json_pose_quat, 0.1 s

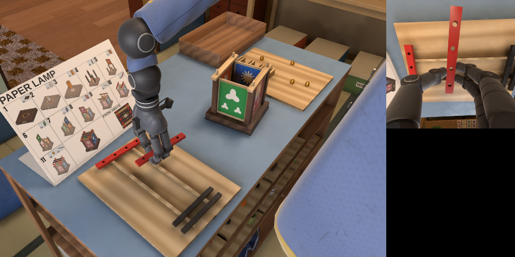R 633 113 95, 0 1 -100, -99 -14 0, 13, tips 0 -18 175, 15 18 177, -15 17 178. Base. Camera 29 404 797, 60 -43 -68, -58 -81 0
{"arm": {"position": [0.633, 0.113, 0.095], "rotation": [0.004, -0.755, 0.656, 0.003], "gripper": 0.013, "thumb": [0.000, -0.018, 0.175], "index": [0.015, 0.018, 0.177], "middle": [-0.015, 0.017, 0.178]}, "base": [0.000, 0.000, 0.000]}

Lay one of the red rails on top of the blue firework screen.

{"arm": {"position": [0.644, 0.073, 0.125], "rotation": [0.004, -0.713, 0.701, 0.008], "gripper": 0.000, "thumb": [0.000, 0.010, 0.160], "index": [0.015, -0.005, 0.167], "middle": [-0.015, -0.007, 0.168]}, "base": [0.000, 0.000, 0.001]}
